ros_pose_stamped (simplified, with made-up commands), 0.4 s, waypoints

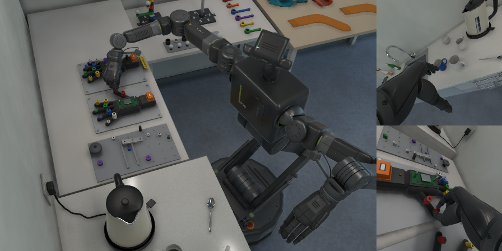R 448 -523 902, 3 4 -100, 75 66 5, 1, tips 15 36 124, 16 60 125, 7 45 63, -10 43 56, -22 42 51. L 351 502 1200, 0 0 -100, -100 0 0, 96, tips 15 12 123, 21 -106 124, 4 -106 125, -13 -107 122, -28 -104 102. Base. Camera 914 705 2250, -37 -50 -78, -83 55 4
right_pose: {position: {x: 0.4476, y: -0.5231, z: 0.9023}, orientation: {x: 0.414, y: 0.910, z: 0.026, w: 0.007}}
right_gripper: {position: 0.0012}
right_thumb: {thumb_x: 0.0150, thumb_y: 0.0361, thumb_z: 0.1236}
right_index: {index_x: 0.0157, index_y: 0.0598, index_z: 0.1246}
right_middle: {middle_x: 0.0069, middle_y: 0.0449, middle_z: 0.0631}
right_ring: {ring_x: -0.0102, ring_y: 0.0433, ring_z: 0.0556}
right_little: {little_x: -0.0221, little_y: 0.0416, little_z: 0.0511}
left_pose: {position: {x: 0.3512, y: 0.5023, z: 1.2002}, orientation: {x: 0.707, y: -0.707, z: 0.000, w: 0.000}}
left_gripper: {position: 0.0960}
left_thumb: {thumb_x: 0.0150, thumb_y: 0.0120, thumb_z: 0.1231}
left_index: {index_x: 0.0211, index_y: -0.1056, index_z: 0.1242}
left_middle: {middle_x: 0.0040, middle_y: -0.1062, middle_z: 0.1253}
left_ring: {ring_x: -0.0126, ring_y: -0.1069, ring_z: 0.1215}
left_little: {little_x: -0.0282, little_y: -0.1044, little_z: 0.1022}
base: {forward: 0.0000, left: 0.0000, turn_left: 0.000}

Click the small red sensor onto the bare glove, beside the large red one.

right_pose: {position: {x: 0.4476, y: -0.5225, z: 0.9001}, orientation: {x: 0.413, y: 0.910, z: 0.025, w: 0.008}}
right_gripper: {position: 0.0009}
right_thumb: {thumb_x: 0.0161, thumb_y: 0.0456, thumb_z: 0.1205}
right_index: {index_x: 0.0167, index_y: 0.0503, index_z: 0.1213}
right_middle: {middle_x: 0.0069, middle_y: 0.0449, middle_z: 0.0630}
right_ring: {ring_x: -0.0103, ring_y: 0.0435, ring_z: 0.0553}
right_little: {little_x: -0.0213, little_y: 0.0406, little_z: 0.0519}
left_pose: {position: {x: 0.3510, y: 0.5023, z: 1.2003}, orientation: {x: 0.707, y: -0.707, z: 0.000, w: 0.001}}
base: {forward: 0.0000, left: -0.0004, turn_left: 0.000}
